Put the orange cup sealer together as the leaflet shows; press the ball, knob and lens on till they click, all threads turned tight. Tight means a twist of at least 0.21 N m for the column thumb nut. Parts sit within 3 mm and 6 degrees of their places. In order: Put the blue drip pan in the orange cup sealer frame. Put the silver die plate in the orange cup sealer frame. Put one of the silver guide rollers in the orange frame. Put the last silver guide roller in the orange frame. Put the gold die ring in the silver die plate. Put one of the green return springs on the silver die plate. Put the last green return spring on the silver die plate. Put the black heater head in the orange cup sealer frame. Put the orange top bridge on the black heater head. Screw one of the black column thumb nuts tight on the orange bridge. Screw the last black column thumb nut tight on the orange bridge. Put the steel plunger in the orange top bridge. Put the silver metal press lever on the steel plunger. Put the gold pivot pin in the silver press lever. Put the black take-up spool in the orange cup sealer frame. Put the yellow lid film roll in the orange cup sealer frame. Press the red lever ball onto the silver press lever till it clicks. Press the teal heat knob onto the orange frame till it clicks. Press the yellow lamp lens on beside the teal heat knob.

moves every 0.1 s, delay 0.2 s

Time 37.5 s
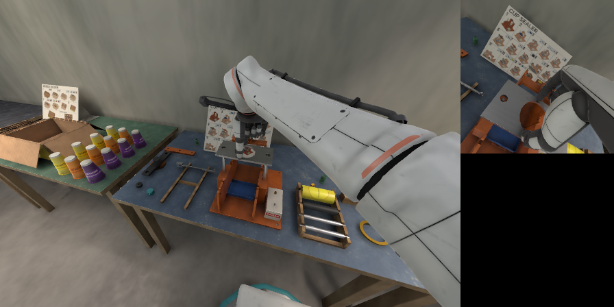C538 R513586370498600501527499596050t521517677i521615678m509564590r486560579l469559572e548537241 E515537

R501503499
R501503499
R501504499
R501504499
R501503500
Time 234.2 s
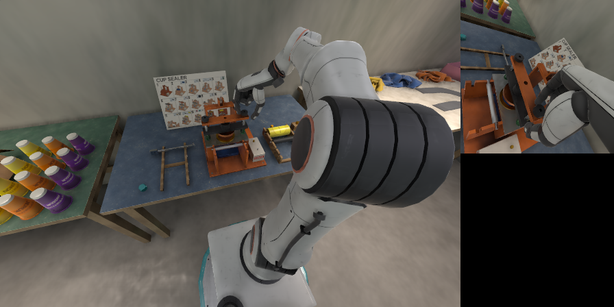C551 R519601389498600502414497550027t522534676i521602679m509562606r486557594l469555584e532532274 E485550

R504500505
R506500504i500494499
R506499504
R506499503i500493499
R507499503
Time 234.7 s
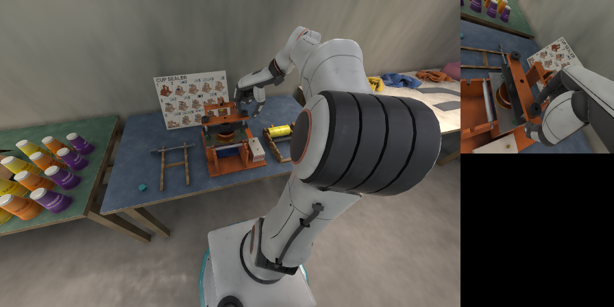C551 R520601392497600502414497550027t522534676i521602678m509562606r486557594l469555584e533532277 E485550

R508499502i500492499
R508500501
R507500500i501491499
R507499500
R507499499i502490498
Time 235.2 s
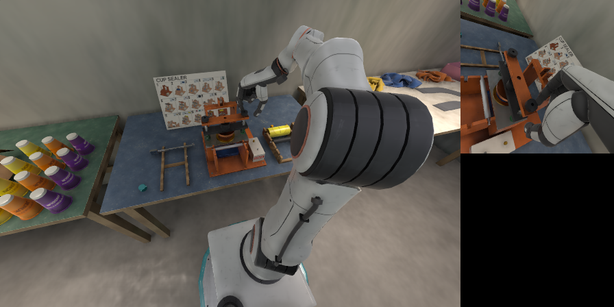C551 R522601393497600502414497551026t522534676i520602678m509562606r486557594l469555584e534532279 E485550

R507499497
R507499496
R507499496
R506499495
R504499494
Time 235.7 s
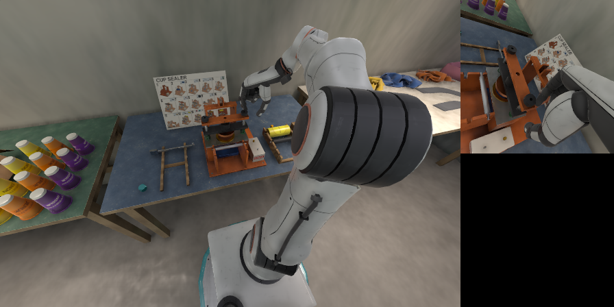C551 R526601394498600502414497551025t522534676i521599678m509562605r486557594l469555584e534532279 E485550

R504499494i501496500
R504499494
R503499493i501498500
R502500493i501500500
R501500493i500501500
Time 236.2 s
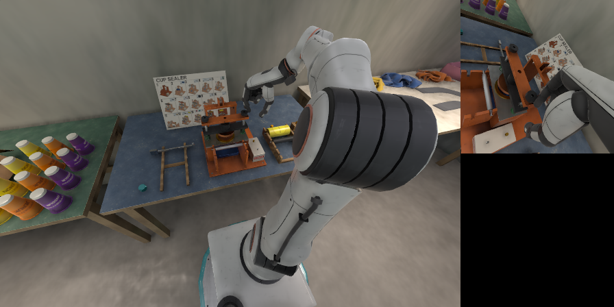C551 R528600392498600503414497551023t522534676i522594677m509562605r486557594l469555584e534532278 E485550

R501500492i500502501
R500500492i500503501
R499500493i500504501
R497500493i500504500
R497500493i500505500
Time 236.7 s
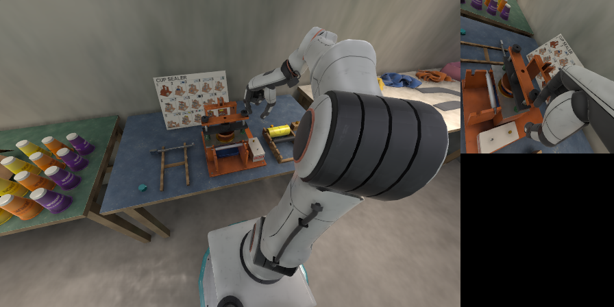C551 R529600389498600503414497551023t522534676i522595678m509562606r486557594l469555584e533532275 E485550

R497500493
R496500493i499507501
R495500494
R494500495i499507501
R494500495i499508502
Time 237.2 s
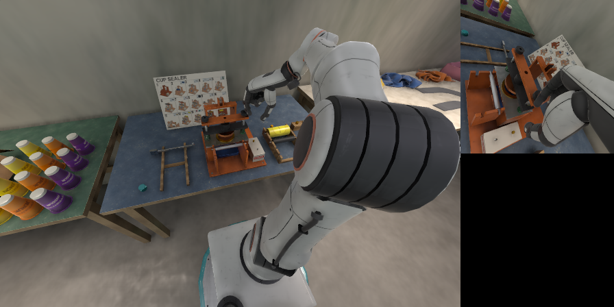C551 R529600386498600503414497551023t522534676i522596677m509562606r486557594l469555584e532532273 E485550

R494500495
R493501496i499509502
R492501497
R492501498i500510501
R492501498i499511501
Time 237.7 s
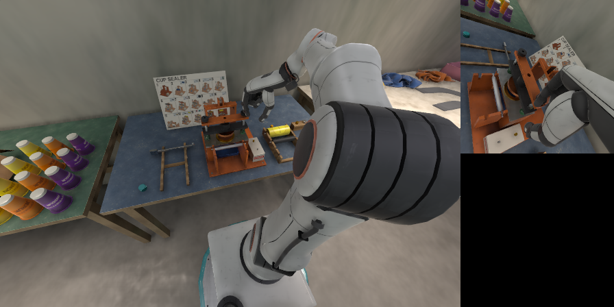C551 R527600384498600503414497551023t522534676i521596678m509562606r486557594l469555584e532532270 E485550

R491500499i499513501
R491499501500500500500i499514501
R493500502i499512501
R494500503i498510501
R495500504
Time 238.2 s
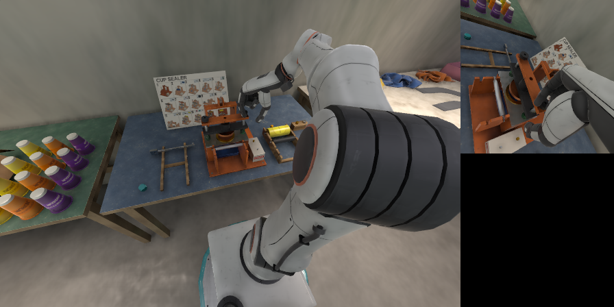C551 R523600383498600502414497551025t522534676i523600678m509562606r486557594l469555584e531532269 E485550

R495499505i498506500
R496499504i498500500
R496500504i499498499
R497500503i499496499
Ri500495499
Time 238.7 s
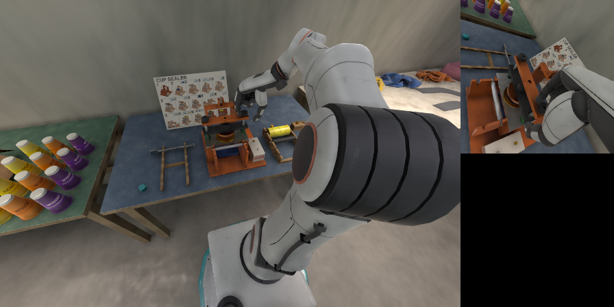C551 R520600385498600502414497551030t522534676i521608679m509562606r486557594l469555584e532532270 E485550

Ri500495500
Ri500495500
Ri500494500
R499499502
R494499506i500493499
R493499511501501500500
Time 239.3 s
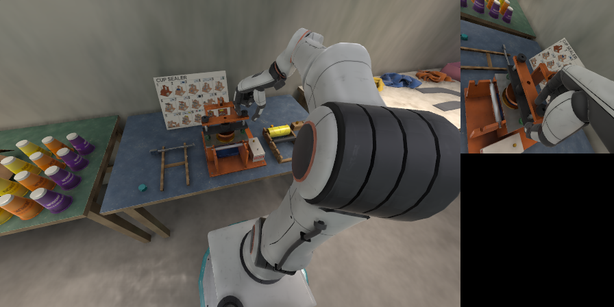C551 R519601386498600502414497551027t522534676i521603679m509562606r486557594l469555584e532532271 E485550

R497498517
R500499517
R501500509i500501500
hold
Ri500501500
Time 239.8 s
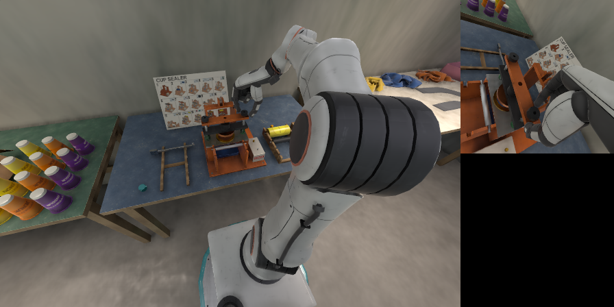C551 R517600393498600502414497551024t522534676i521598678m509562606r486557594l469555584e533532277 E485550

Ri500501500
Rt500504500i500496500
hold
Ri500496500
Rt500503500i500496500
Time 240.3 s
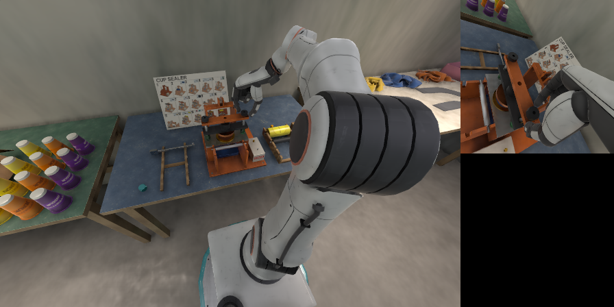C551 R517600393498600503414497552022t522536676i522597678m509562606r486557594l469555584e533532277 E485550

Ri500496500
Rt500503500i500496500
Rt500503500i499500500
Rt500503501i500501500
Rt500503501
Rt500502499i501495499l501500500
Rt500511496i501485496m500500496r500500497l501501498
Rt501520493i503477493m500499495r500500496l501501496
R500499499500503500500t502523493i504476492m500500495r500500496
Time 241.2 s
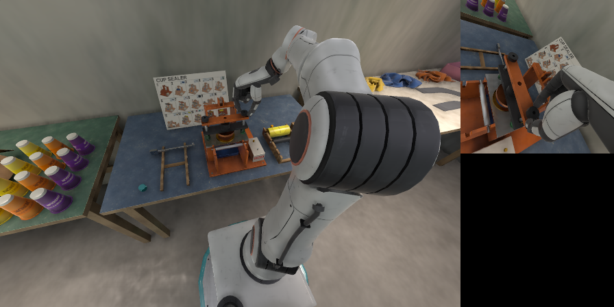C551 R517600393498600503414497552013t522543677i522592678m509562606r486557594l470555584e533532276 E485550

R499499499500511500500m500500495r500500496l501501496
R499499498500517500500m500500496r500500496l501501497
R499499498500519500500t503523493m500500496r500501496l500501497
R499499499501519500500m500500496r500501496l500501497
R500499499501519500500t506523493m500500496r500501496l500501497
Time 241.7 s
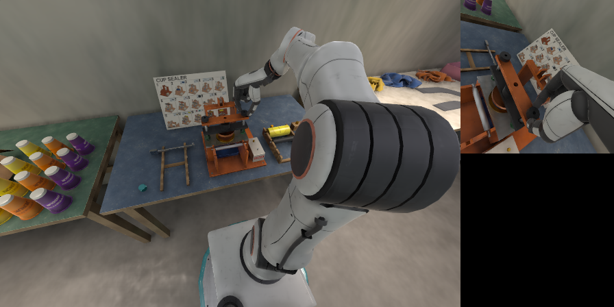C551 R517600393498600503428497569011t518544676i523590677m509562597r486558586l470557578e531532270 E485550

R500498499501519500500t508523493i502479493m500500496r499501496l500501497
R500498499501519499500m500500496r499501496l500501497
R500499499501519499500t510523493m500501497r499501497
R500499499501519499500
R501498499500520499500t511523493m500501499r500502499
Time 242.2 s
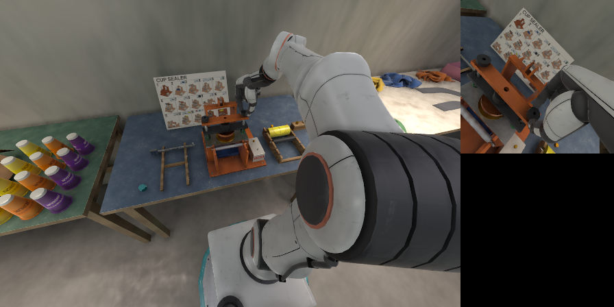C551 R517600393499600503453497588010t516544676i523589677m509562591r486559581l469559573e531532262 E485550

R501499499500520500500
R500499499501519500500t512523493r500502499
R500498499501519499500
R501499499500520499500t513523493
R501499499500520499500
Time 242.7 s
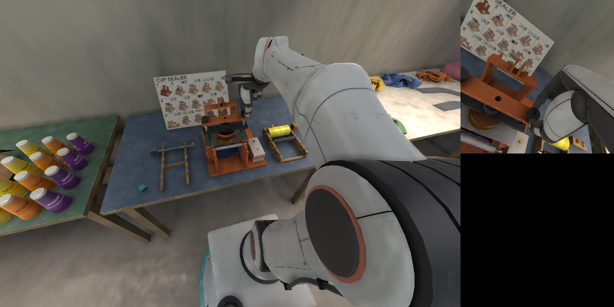C551 R517600393500600504487496599010t516545675i523589677m509564589r486561579l469559572e531532255 E485550

R501498499500518499500t514523493
R501498499500512499500
R501499499500509499500t516523493
R501499499500508499500
R501499499500498500500
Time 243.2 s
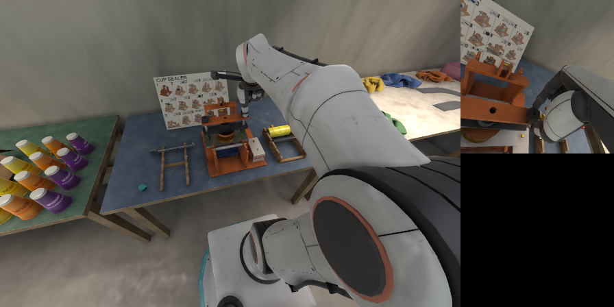C551 R517600393501600504515496599010t516545675i523589677m509564589r486561579l469559572e533532255 E485550

hold
Rt517523493
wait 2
Rt510514496i501488496
Rt501503500i500498500
Rt500499500i500501500
Rt500499500i500501500
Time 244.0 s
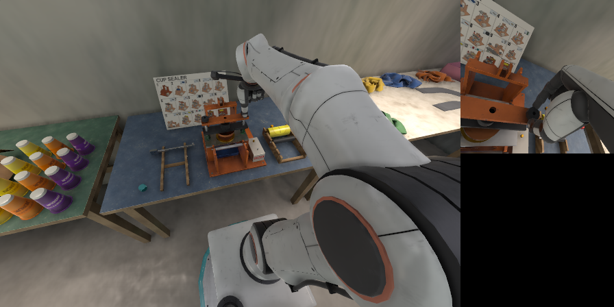C551 R517600393501600504514496599011t518544676i523589677m509564589r486561579l469559572e533532255 E485550

Rt501498500i500501500
R500500500500500500500t501498500i500502500
Rt502492500i500507500m500499505r500498503l501498503
Rt503493500i499509500m500498510r500499505l500499505
Ri499505500m500498510r500496507l501496506
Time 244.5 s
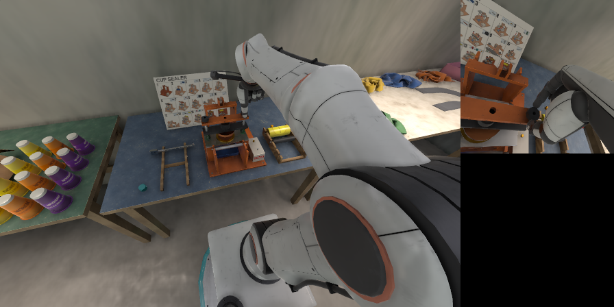C551 R517600393501600504515496599016t518541676i523593678m509563589r486561579l469559572e533532255 E485550

Rt502498500i499501500m499500508r500498508l501498507
R501497499m499500506r500500505l501499506
R501492499t501499501m500500503r500501505l500501504
R500486500i499500500m500500502r500500503l500500502
R500482500m500501502l500500502
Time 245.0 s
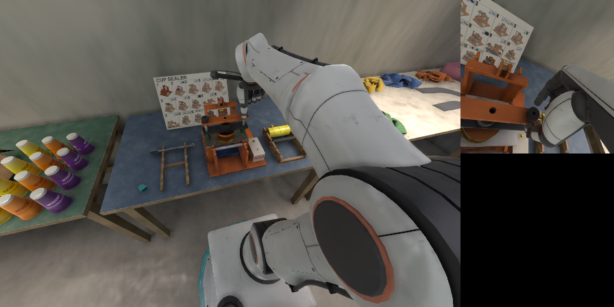C551 R517599393501600504515496599025t521534676i522600678m509561604r486558591l470556583e533532255 E485550

R503483501r500499502l501500501
R510487504
R517493507500499500500
R522495509
R526496511500499501500
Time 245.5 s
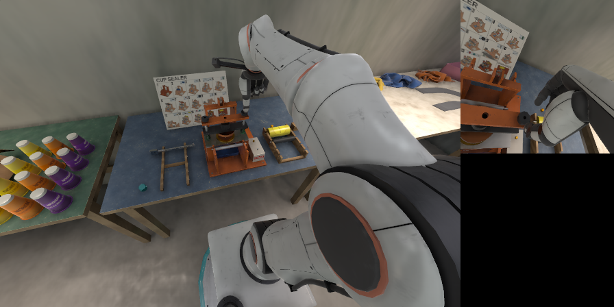C551 R521592394501600504514496599026t521533677i521600678m509562605r486557594l470556585e532532256 E485550

R530498513
R537501516500499500500
R541507518500498500500
R546512520
R546518520501499500500
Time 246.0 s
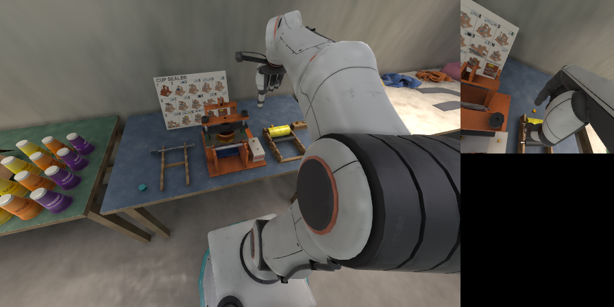C551 R536591401500600503512497599026t521533677i521600678m509562605r486557594l470556585e531532261 E485550

R545522520501499499500
R544526519501499499500
R542527518
R543529518501499499500
R542529518
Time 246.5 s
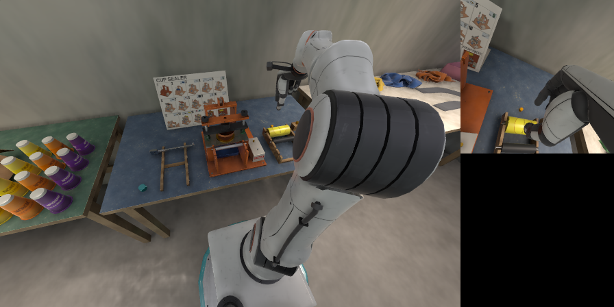C551 R561603412500600503509497600026t521533677i521600678m509562605r486557594l470556585e534532276 E485550

R543530518501499500500
R543529518501499500500
R543527518
R544525518501499499500
R545523519
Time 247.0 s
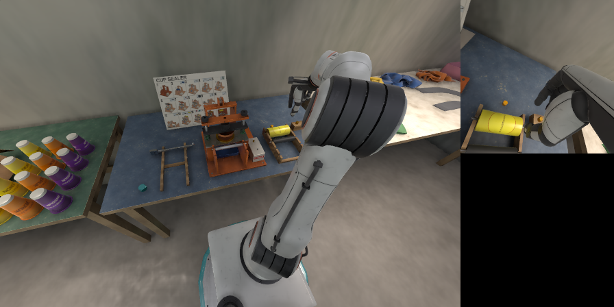C551 R584619423499600502506498600026t521533677i521600678m509562605r486557594l470556585e543537294 E485550

R546520520501499499500
R547518521
R544517519502499500500
R535518515502499500500
R525519511501499499500
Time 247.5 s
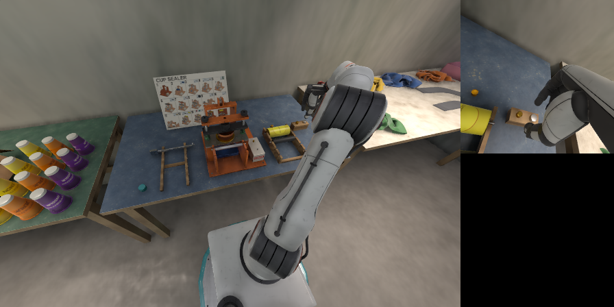C551 R609631433499600502504498600026t521533677i521600678m509562605r486557594l470556585e558548311 E485550

R511519506
R502515502
R498507500
hold
hold
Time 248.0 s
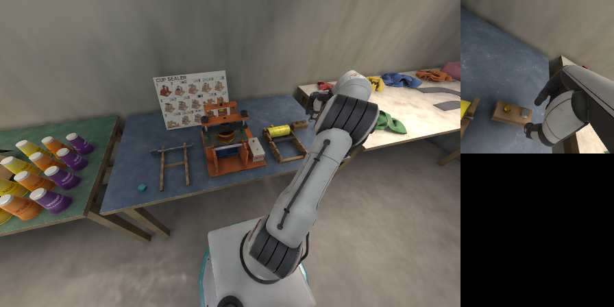C551 R619641438500600503502497600026t521533677i521600678m509562605r486557594l470556585e567558318 E485550

hold
hold
hold
R498498499
hold
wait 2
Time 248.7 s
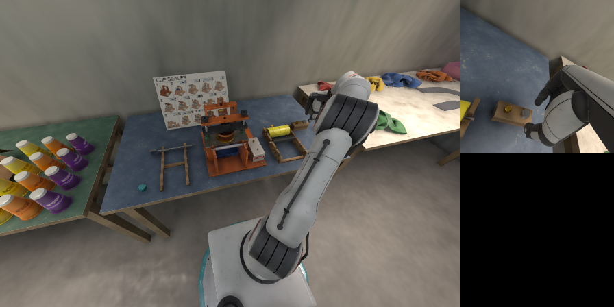C551 R618640438500600503503497600026t521533677i521600678m509562605r486557594l470556585e566557318 E485550

R499504501t500503500i500496500
R498510503t500505499i500497500m500500499r500500499
R497514504501499500500t501512497i501490498m500500497r500501497l500500497
R498514503t500501500i499500500m500500501r499500500l500499500
R498513502t500505499i500494499m500500499r500500499l500500499
R498511501t499495501i499502501m500500502r500500502l500500502
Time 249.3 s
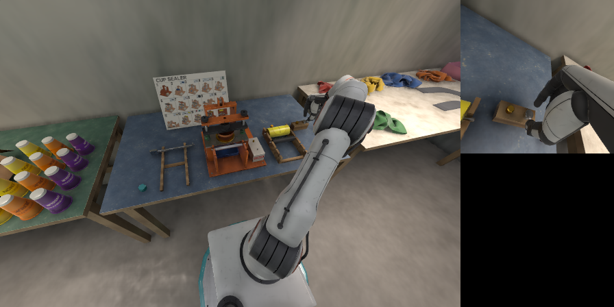C551 R618645440500600504502496600014t522542675i522593677m509562603r486557592l470556583e567559320 E485550

R499508500r500500501
R499505500
hold
R499499499
hold
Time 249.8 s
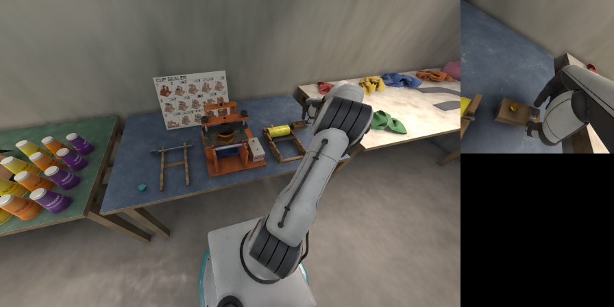C551 R617651441500600504502496600020t521537676i521596678m509561605r486557594l469555585e567560321 E485550

hold
hold
hold
R500498499
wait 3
Rt500504500i500495500
hold
Rt500504500i500495500
Rt500503501i500495500
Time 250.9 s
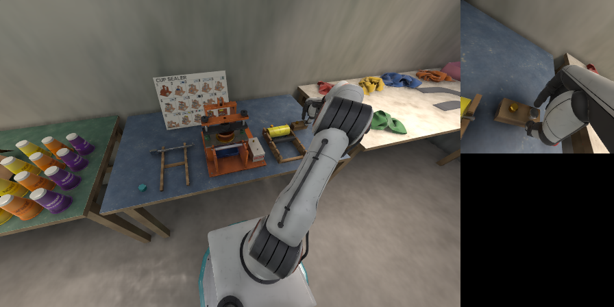C551 R618651441500600504502496600017t521539676i521594678m509561605r486557594l469555585e567560321 E485550

Rt500503501i500495500
Rt500504500i500494500
Rt500506500i500499500
Rt500506499
Rt500502499i501495499
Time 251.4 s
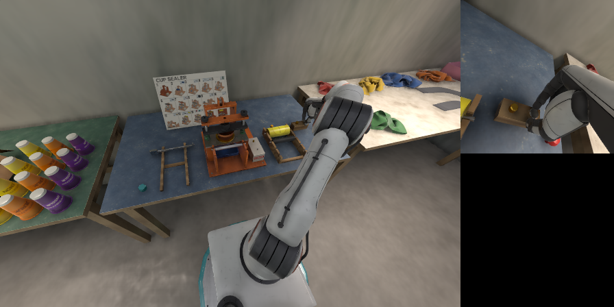C551 R618651441500600504502496600009t521544677i522588679m509562605r486557594l469555585e567560321 E485550

Rt501505498i502489497m500500497r500500498l501500498
Rt501510497i502485496m500499495r500500496l501501496
Rt501512497i502485496r500500496
R499498498m500500495r500500496l501501496
R500495498i502487496m500500495r500500496l501501497
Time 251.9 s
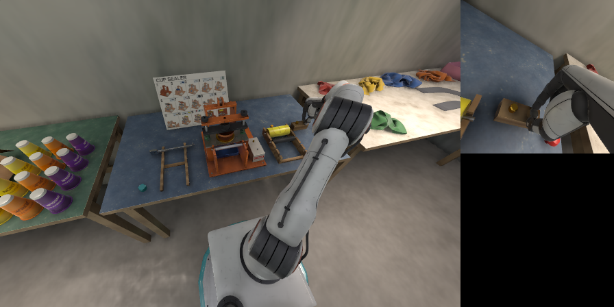C551 R618651441500600504502496600006t521546677i522586678m509561602r486557591l470556582e567560321 E485550

R500490498m500500496r500501496l501501497
R500482499t501513496m500500496r500501496l500501497
R499477499m500500496r500501496l500501497
R499477499m500500496r500501496l500501497
R498479499m500500496r500501496l500501497
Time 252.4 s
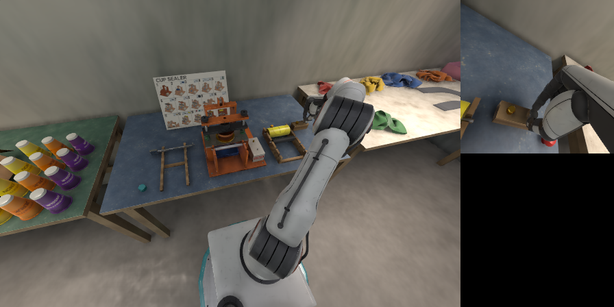C551 R618644440500600504502496600006t521546676i522585678m509562594r486558584l470558576e567559320 E485550

R497479498
R492481497t501512497m500501497r499502498l500501498
R486485496
R481485494
R478483493
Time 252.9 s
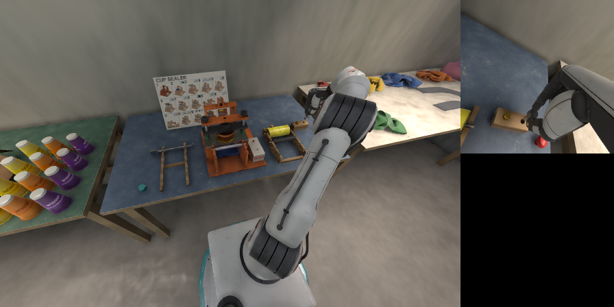C551 R615636440500600504502496600007t521545676i522585678m510563590r486560580l469560572e565557318 E485550

R474480492
R469478491
R465473490
R460471489t502513496m500501500r500501499
R457470488
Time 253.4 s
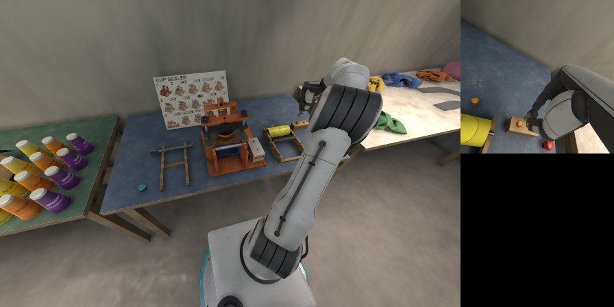C551 R599624436500600505502495600007t521545677i522585678m510563589r486560580l469560572e555546309 E485550

R456470487
R456471486
R455471486
R456472486
R455472485
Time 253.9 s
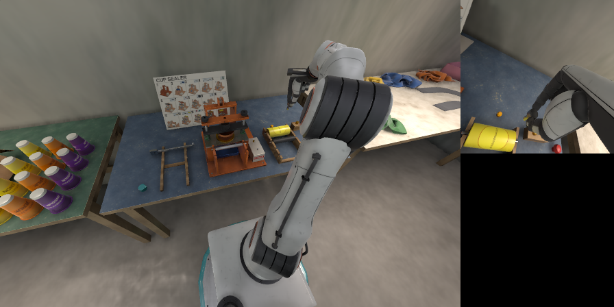C551 R578610430500600505502495600007t522545676i522585678m510564589r486561579l469560572e545539299 E485550

R456474484
R455475483
R455477483
R454477482
R454479480
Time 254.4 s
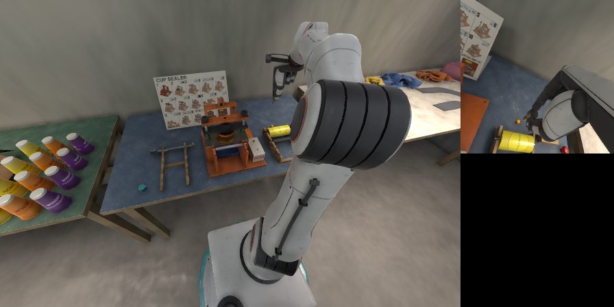C551 R554597422500600505502495600007t522546676i522585678m510564589r486561579l469560572e536534286 E485550

R454481479
R454483478
R454484476
R456488475
R455491473
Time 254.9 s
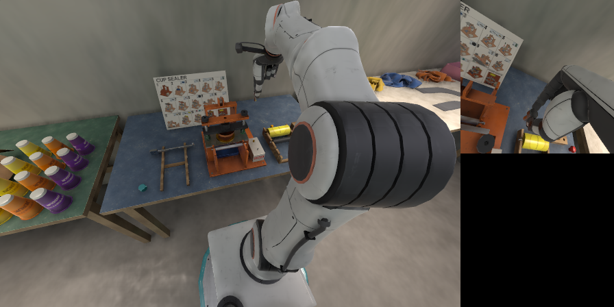C551 R529586411500600505502495600007t522546676i522585678m510564589r486561579l469560572e531532272 E485550

R458494473
R463496474
R469499477
R474502479
R479503482
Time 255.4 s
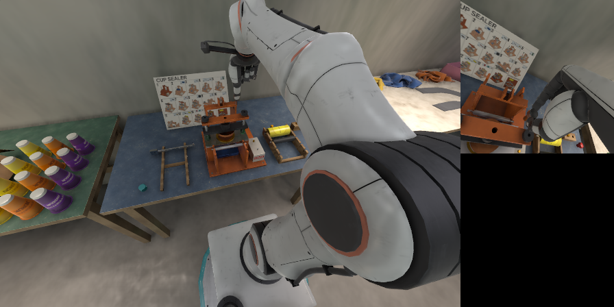C551 R506583397500600505502495600007t522546676i522585678m510564589r486561579l469560572e532532261 E485550

R483503484
R488505487
R492510491
R496513495
R499513498
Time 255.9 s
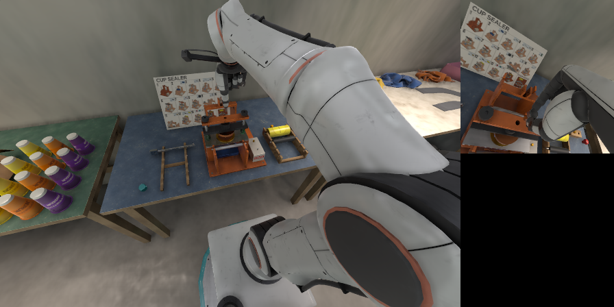C551 R496586388500600504502496600007t522546676i522585678m510564589r486561579l469560572e535532255 E485550

R500510500499500500500
R501505500
hold
hold
hold
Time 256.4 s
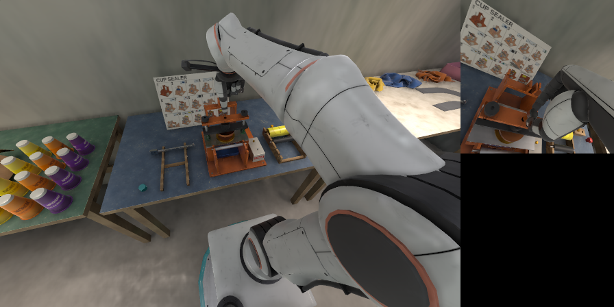C551 R495591387500600503502497600007t522546676i522585678m510564589r486561579l469560572e535532255 E485550

hold
hold
R501500501
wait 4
R501501500500500501500
R501504500500500502500
R501505499
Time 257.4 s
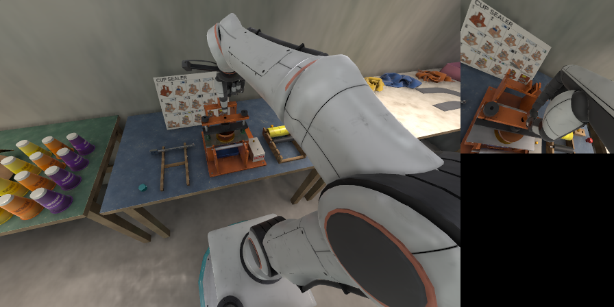C551 R496591388500600503502497600007t522546676i522585678m510564589r486561579l469560572e535532255 E485550

R502504499501500501500
R501503500
R501503500
R500504500
R500504500
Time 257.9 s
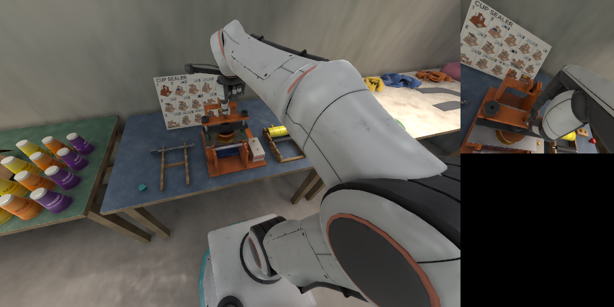C551 R496594388498600504502496600007t522546676i522585678m510564589r486561579l469560572e535533254 E485550

R500504499
R501504499
R501503500t500513497
R501503500
R500504500
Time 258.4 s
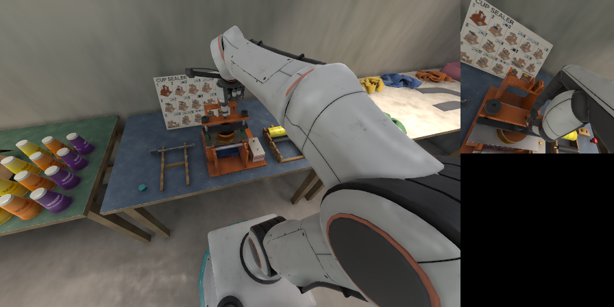C551 R496596388498600504501496600007t522546676i522585678m510564589r486561579l469560572e536533254 E485550

R500504500
R501504499
R501504499
R501503500
R500503500
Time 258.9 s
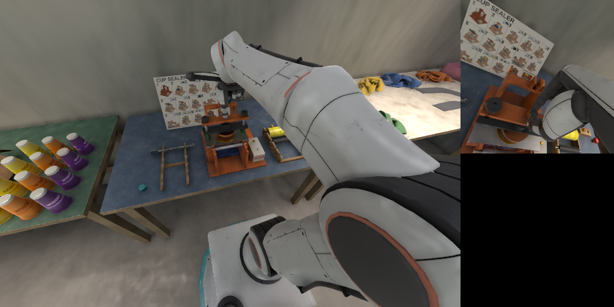C551 R496598388498600504501496600007t521545677i522585678m510564589r486561579l469560572e535533254 E485550

hold
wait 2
Rt501507498i501494498
Rt500501500i500499500
Rt500499500i500501500
Rt500498500i500501500
